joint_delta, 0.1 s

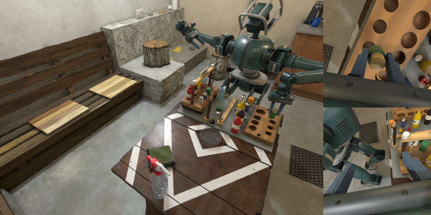R joints 131 76 -105 101 -20 96 -66, 325 -257 340, -25 79 -56, 95 30 0, 92. L joints 126 75 -123 117 -91 83 -116, 416 368 116, 18 7 -98, 42 -91 1, 33. Torso joints 242. Base. Camera 1406 485 784, -52 -58 -63, -73 68 -3

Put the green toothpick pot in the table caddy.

R500500500500500500499500 L481531488511465487497494 B500500500
